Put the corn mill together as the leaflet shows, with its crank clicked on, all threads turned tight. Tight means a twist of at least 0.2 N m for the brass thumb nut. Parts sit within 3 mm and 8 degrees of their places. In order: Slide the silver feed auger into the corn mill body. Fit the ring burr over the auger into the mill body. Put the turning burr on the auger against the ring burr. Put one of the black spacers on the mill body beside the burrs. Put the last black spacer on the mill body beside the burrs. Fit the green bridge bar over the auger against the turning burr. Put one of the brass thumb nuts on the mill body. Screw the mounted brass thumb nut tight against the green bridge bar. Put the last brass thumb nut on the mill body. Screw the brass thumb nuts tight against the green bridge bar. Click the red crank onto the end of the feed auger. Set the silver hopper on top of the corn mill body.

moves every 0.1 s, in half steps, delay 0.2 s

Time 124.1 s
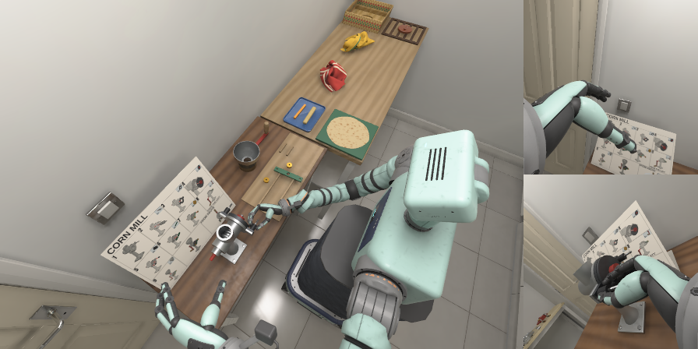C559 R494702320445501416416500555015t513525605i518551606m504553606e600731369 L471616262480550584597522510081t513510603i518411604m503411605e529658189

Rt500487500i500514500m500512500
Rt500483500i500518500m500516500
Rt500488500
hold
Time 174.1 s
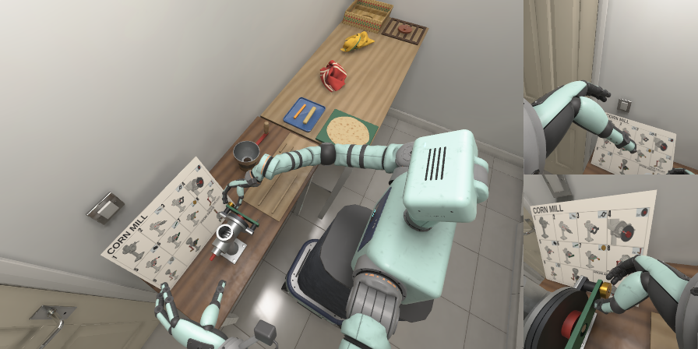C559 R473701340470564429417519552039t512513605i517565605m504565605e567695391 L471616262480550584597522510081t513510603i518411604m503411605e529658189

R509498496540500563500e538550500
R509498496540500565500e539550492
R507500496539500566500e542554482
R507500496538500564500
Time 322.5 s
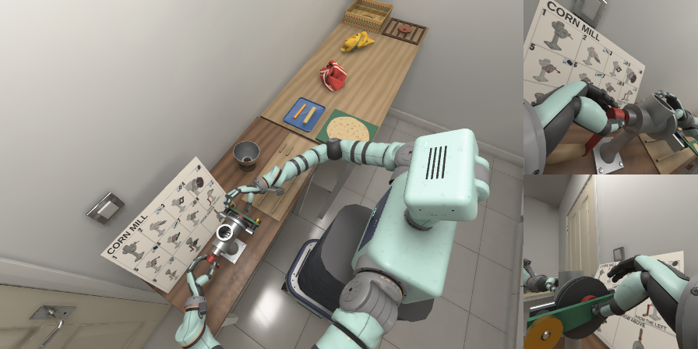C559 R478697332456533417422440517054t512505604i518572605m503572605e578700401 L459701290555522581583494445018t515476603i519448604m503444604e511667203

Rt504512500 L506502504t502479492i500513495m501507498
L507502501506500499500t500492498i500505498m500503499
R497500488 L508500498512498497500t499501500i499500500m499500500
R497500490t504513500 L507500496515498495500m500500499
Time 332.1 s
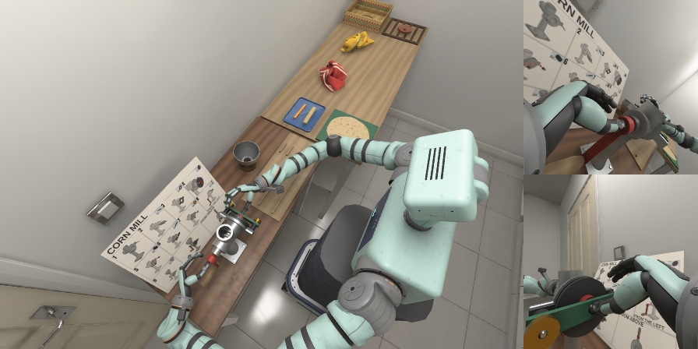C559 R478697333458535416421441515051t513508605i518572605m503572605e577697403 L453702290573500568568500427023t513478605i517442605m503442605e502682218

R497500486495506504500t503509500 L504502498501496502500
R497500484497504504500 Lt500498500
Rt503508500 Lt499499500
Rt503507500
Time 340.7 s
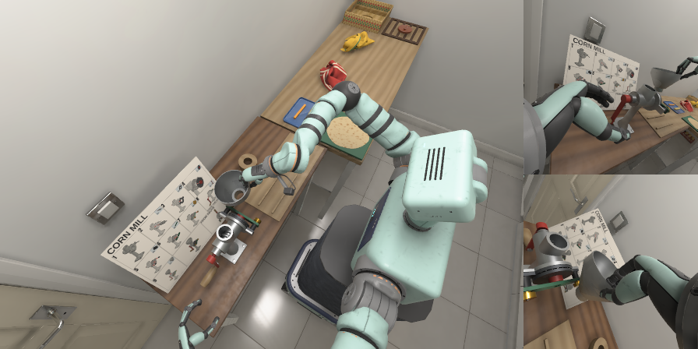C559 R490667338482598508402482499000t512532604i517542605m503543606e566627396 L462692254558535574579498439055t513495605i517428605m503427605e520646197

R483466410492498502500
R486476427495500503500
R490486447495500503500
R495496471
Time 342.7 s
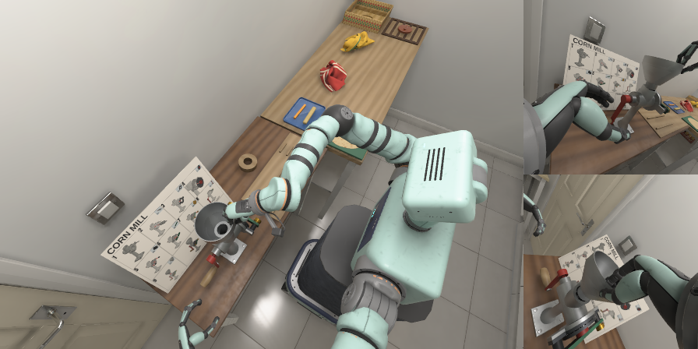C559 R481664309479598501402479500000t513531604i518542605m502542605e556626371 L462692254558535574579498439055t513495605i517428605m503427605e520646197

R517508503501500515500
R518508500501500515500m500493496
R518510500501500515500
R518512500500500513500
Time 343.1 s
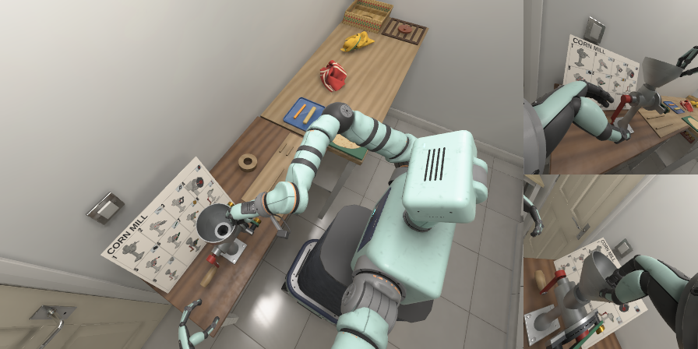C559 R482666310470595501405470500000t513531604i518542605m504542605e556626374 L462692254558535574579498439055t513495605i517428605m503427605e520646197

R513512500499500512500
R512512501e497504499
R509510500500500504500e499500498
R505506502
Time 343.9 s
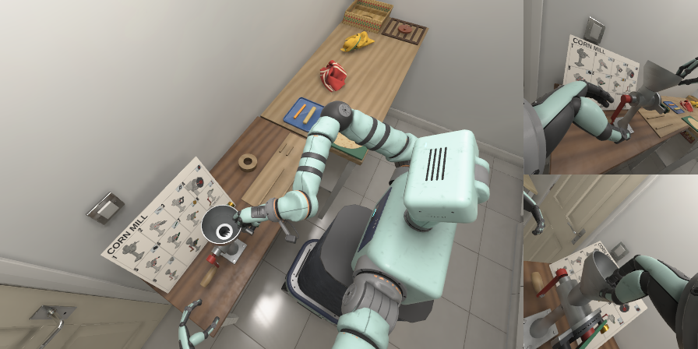C559 R485671309459591501409459500000t513531604i518542605m503542605e556628377 L462692253558535574579498439055t513495605i517428605m503427605e520646197

R504498500t502512496i499495498m500494497
Rt501504499i500498499m500498499
Rt500499500i500501500m500501500
Rt500499500i500501500m500501500
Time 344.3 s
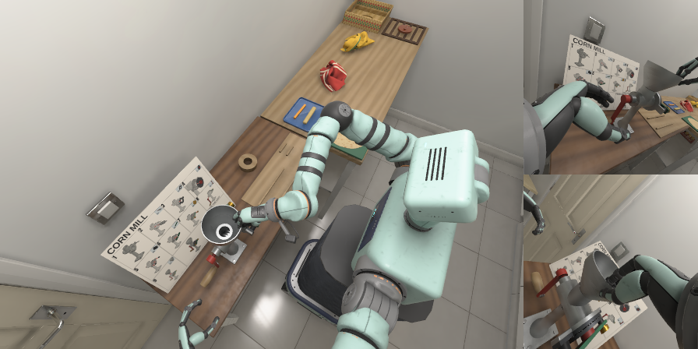C559 R486671309459591501409459500000t513531604i518542605m503542605e556628377 L462692254558535574579498439055t513495605i517428605m503427605e520646197

Rt500498500i500502500m500502500
Rt500498500i500502500m500502500
Rt500494500i500508500m500507500
Rt500489500i500514500m501514499
Rt500485500i500517500m501517500
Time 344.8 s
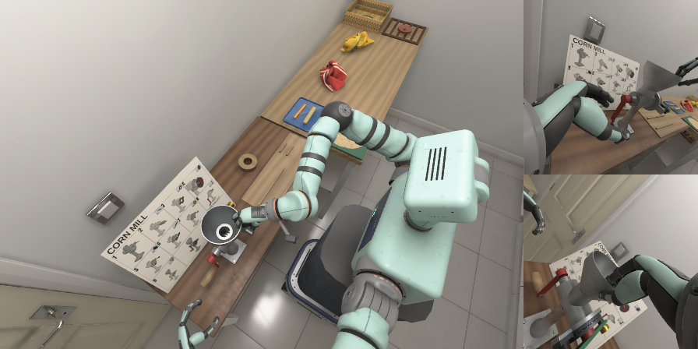C559 R485671309459591501409459500003t513529605i518544605m503545606e556628377 L462692254558535574579498439055t513495605i517428605m503427605e520646197

R503496501t500483500i500519500m500518500
Rt500486500i500515500m500514500
Rt500493500
hold
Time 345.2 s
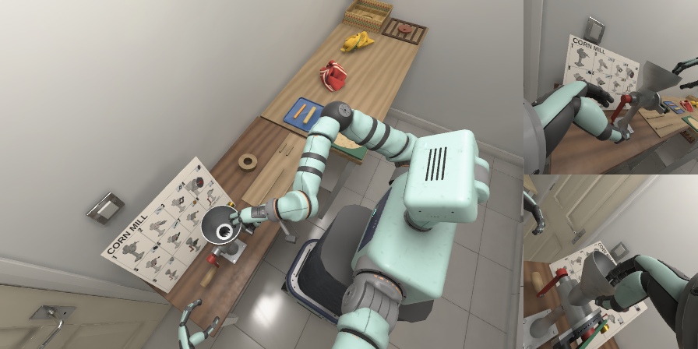C559 R485671309459591501409459500034t513515605i518561606m504562606e556628377 L462692254558535574579498439055t513495605i517428605m503427605e520646197

hold
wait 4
R504496500
R507488501
R512480501
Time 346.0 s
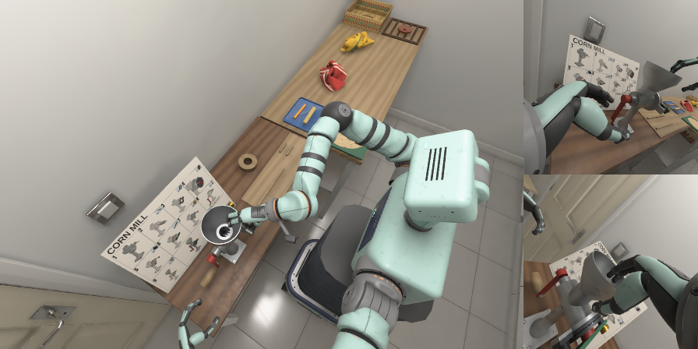C559 R485671309459591501409459500050t513508605i518571605m503571605e556628377 L462692254558535574579498439055t513495605i517428605m503427605e520646197

R521472506497502499500
R531468514496504500500
R544478532488506499500
R557494552481510498500
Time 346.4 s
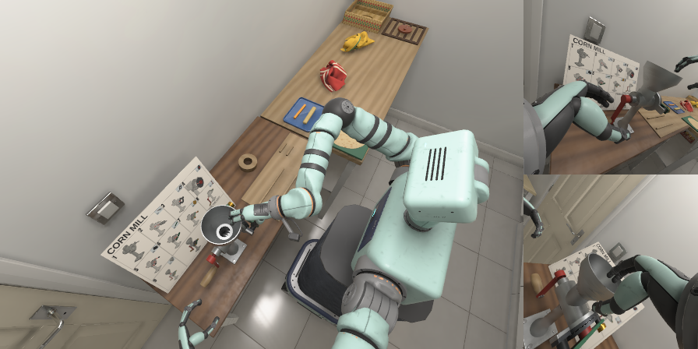C559 R488667310459591500409459501050t513508605i518571605m503571605e558625378 L462692253558535574579498439055t513495605i517428605m503427605e520646197

R568514576477514498500
R576532592474516497500
R579540602474512497500
R579540602479506497500e574534606
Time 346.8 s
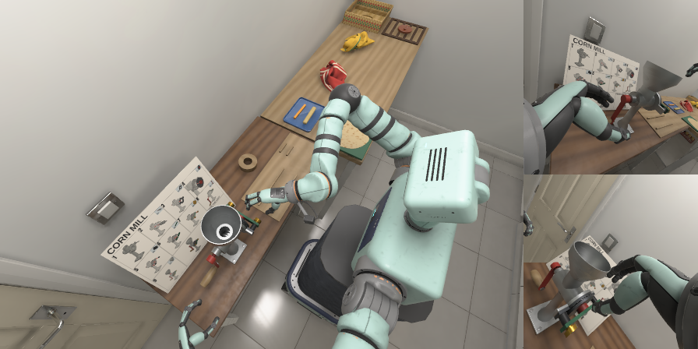C559 R501668323459591490409461515050t513508605i518571605m503571605e564624391 L462692253558535574579498439055t513495605i517428605m503427605e520646197

R572536594485500496500
R564528580492496497500
R546516558495496498500
R531510536497496499500
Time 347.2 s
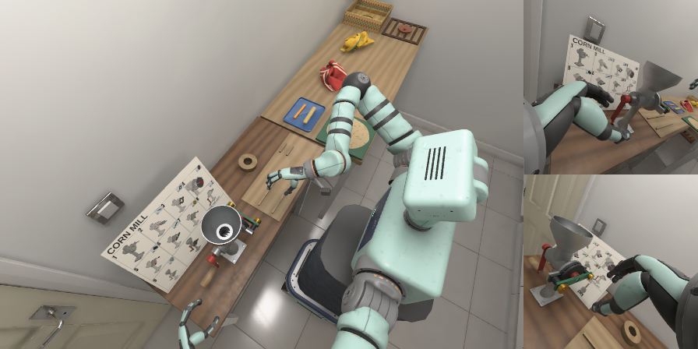C559 R516676343460589478409465523050t513508605i518571605m503571605e580631414 L462692254558535574579498439055t513495605i517428605m503427605e520647197

R515506517
hold
R503498501
hold
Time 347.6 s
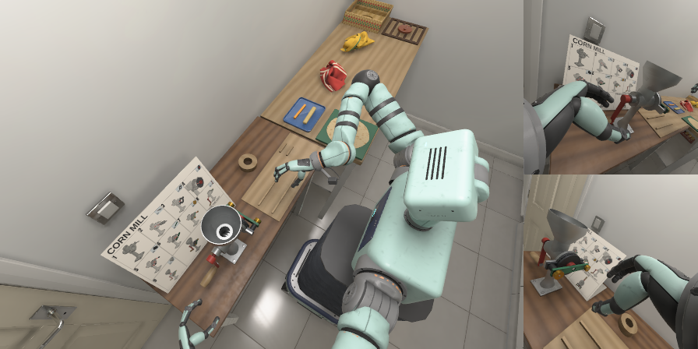C559 R521678350460588475409465521050t513508605i518571605m503571605e591636423 L462692254558535574579498439055t513495605i517428605m503427605e520647197

hold
hold
hold
R503498501
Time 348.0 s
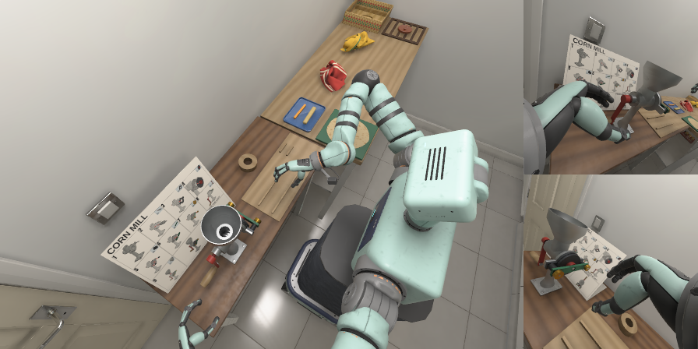C559 R521678350461589476409465521050t513508605i518571605m503571605e591636423 L462692254558535574579498439055t513495605i517428605m503427605e520647197

hold
hold
hold
hold
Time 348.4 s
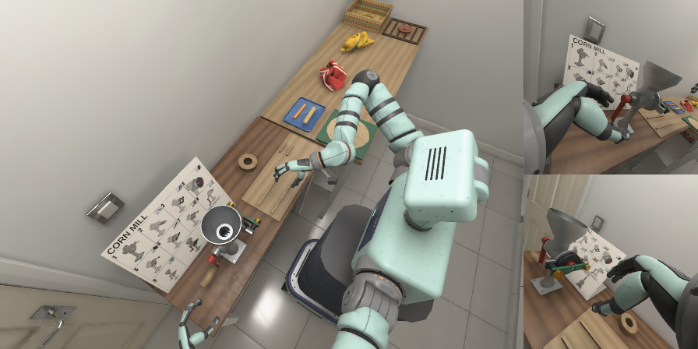C559 R521678350461589476409465521050t513508605i518571605m503571605e591636423 L462692254558535574579498439055t513495605i517428605m503427605e520647197

hold
hold
hold
hold
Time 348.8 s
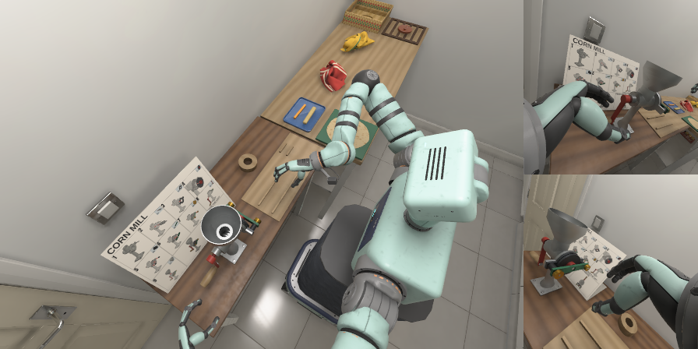C559 R521678350461589476409465521050t513508605i518571605m503571605e591636423 L462692254558535574579498439055t513495605i517428605m503427605e520647197

done
